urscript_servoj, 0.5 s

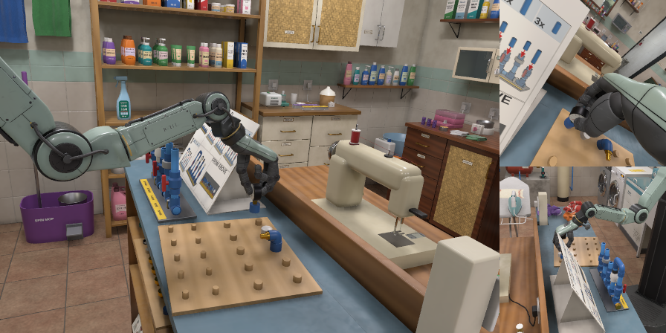R joints 25 28 79 -13 -70 19, 701 -319 114, 4 -3 -100, 72 -69 5, 15, tips 19 37 148, 31 71 150, 8 71 150, -13 49 71. Torso joints 754. Camera -170 -747 500, 84 44 -32, 48 -88 6
servoj([0.4391, 0.4963, 1.3852, -0.2194, -1.2183, 0.3365])
rq_move(222)
set_thumb([0.019, 0.037, 0.148])
set_index([0.031, 0.071, 0.150])
set_middle([0.008, 0.071, 0.150])
set_ring([-0.013, 0.049, 0.071])
set_torso([0.754])

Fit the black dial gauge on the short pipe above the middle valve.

servoj([0.2775, 0.4516, 1.6307, -0.2832, -1.4448, 0.3947])
rq_move(254)
set_thumb([0.021, 0.056, 0.143])
set_index([0.029, 0.062, 0.147])
set_middle([0.007, 0.062, 0.146])
set_ring([-0.013, 0.051, 0.068])
